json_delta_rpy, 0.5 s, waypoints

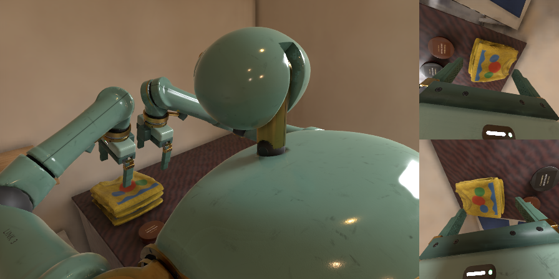R 552 -66 198, 37 2 -93, -93 -7 -37, 110. L 553 52 196, 41 3 -91, 91 6 41, 110. Base. Camera -72 265 487, 69 -64 -35, -70 -72 -6

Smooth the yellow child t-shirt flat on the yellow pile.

{"done": true}
